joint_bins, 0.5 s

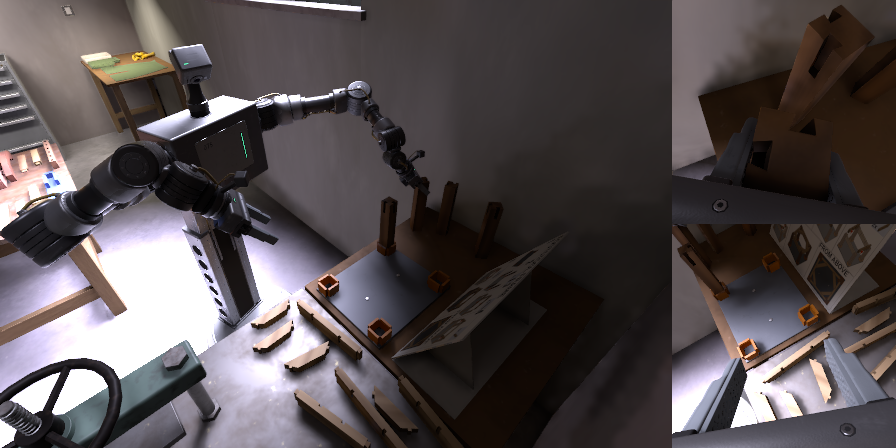R joints 109 56 -75 108 -72 18 -80, 557 -249 1315, 39 55 -74, 82 -58 0, 70. L joints 99 46 -122 84 -57 -32 -13, 666 516 1030, 50 44 -75, 66 -76 0, 44. Torso joints 839. Base. Camera 1031 -646 1801, -45 64 -63, 83 55 -4

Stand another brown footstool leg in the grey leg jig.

128 128 128 128 128 127 128 162 136 102 136 138 119 134 129 78 129 128 128 128
